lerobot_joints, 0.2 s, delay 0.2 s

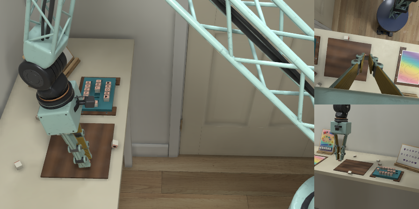R joints 27 51 110 -9 28 -20, 621 -331 78, -17 0 -99, -1 100 1, 17. Torso joints 244. Base. Camera 406 424 1035, 1 -71 -70, -100 -2 1
{"j1.pos": 27.2, "j2.pos": 51.3, "j3.pos": 110.0, "j4.pos": -9.1, "j5.pos": 27.8, "j6.pos": -19.5, "grip.pos": 10, "t1.pos": 243.7, "forward.pos": 0.0, "left.pos": 0.0, "turn_left.pos": 0.0}

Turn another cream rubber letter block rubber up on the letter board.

{"j1.pos": 26.9, "j2.pos": 56.8, "j3.pos": 97.8, "j4.pos": -8.8, "j5.pos": 48.8, "j6.pos": -8.8, "grip.pos": 5, "t1.pos": 243.6, "forward.pos": 0.0, "left.pos": 0.0, "turn_left.pos": 0.0}
